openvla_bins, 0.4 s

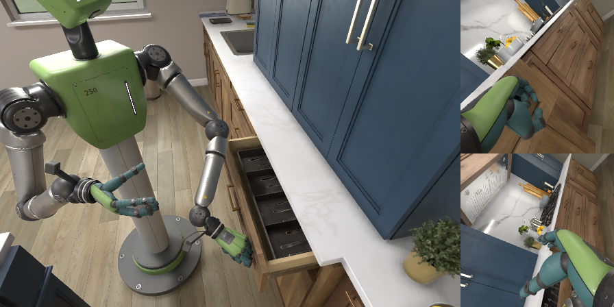R -211 75 618, 90 -40 18, 42 68 -60, 96, tips 15 -12 123, 21 106 124, 4 106 125, -13 107 122, -28 104 102. L 48 372 839, 46 78 43, -67 -1 74, 6, tips 18 -32 106, 18 -62 108, 6 -44 74, -10 -40 66, -21 -39 60. Camera 866, -1 -75 -67

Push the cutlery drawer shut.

128 128 128 128 128 128 255 128 128 128 128 128 128 128 128 128 128 128 128 128 128 128 200 116 145 126 141 113 16 128 128 128 128 128 128 128 128 128 128 128 128 128 128 128
